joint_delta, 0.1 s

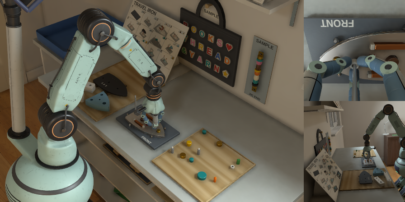R joints 13 14 124 4 32 -76, 360 -88 45, 0 0 -100, 50 87 0, 12, tips 0 -14 146, 12 7 147, -13 7 146. Torso joints 245. Base. Camera -560 -1107 1261, 52 58 -62, 75 -66 0

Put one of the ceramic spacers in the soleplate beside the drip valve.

R500500500500500500504t500497500i502501500m498501500
